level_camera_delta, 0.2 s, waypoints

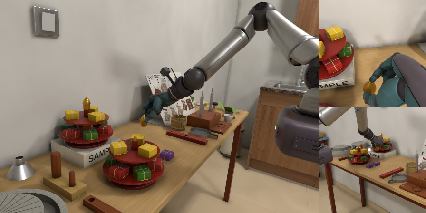R -40 252 799, -47 83 -29, -51 0 86, 11, tips 15 29 124, 15 65 125, 7 45 63, -10 42 56, -22 41 51. Base. Camera 395, 2 25 97, 100 -7 0

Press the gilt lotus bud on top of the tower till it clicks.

R489464388500499501489t501513497i502488497m500500500r500501499l500500500 B500500500
